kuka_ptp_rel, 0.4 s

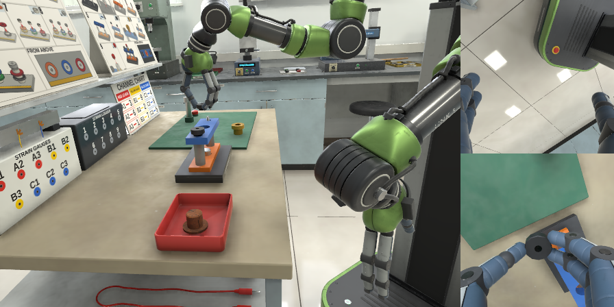R joints 23 4 106 -24 -78 -143, 479 -434 938, -1 2 -100, -47 88 2, 23, tips 0 -21 144, 12 20 146, -12 18 146. L joints -13 28 32 16 -114 25, 418 115 741, -30 7 -95, -94 -19 28, 126, tips 0 75 145, 12 -74 147, -12 -74 147. Torso joints 716. Base. Camera 884 341 1114, -50 -79 -36, -83 55 -5

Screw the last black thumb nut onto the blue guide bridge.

R: PTP_REL {A1 -5.13, A2 -1.26, A3 3.52, A4 4.63, A5 0.56, A6 -8.20}
R: GRIP(7.9)
